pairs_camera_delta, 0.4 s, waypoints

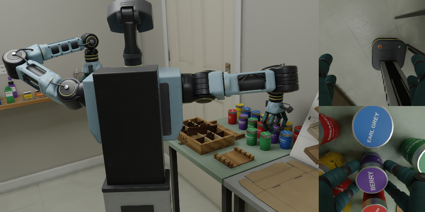R 526 103 1431, 6 95 31, -89 19 -42, 33, tips 19 -25 130, 19 25 131, -19 25 131, -19 -26 131. L -286 -71 1413, 7 95 31, 100 -5 -6, 112, tips 19 66 131, 19 -66 131, -19 -66 131, -19 66 131. Base. Camera 649, -7 -95 -31

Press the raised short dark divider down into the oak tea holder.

R: position x=-1 y=-12 z=-4 grip=+11 thumb thumb_x=+0 thumb_y=-5 thumb_z=+1 index index_x=+0 index_y=+6 index_z=+0 middle middle_x=+0 middle_y=+6 middle_z=+0 ring ring_x=+0 ring_y=-5 ring_z=+0 | L: position x=+0 y=+0 z=+0 | base forward=+0 left=+0 turn_left=+0.0
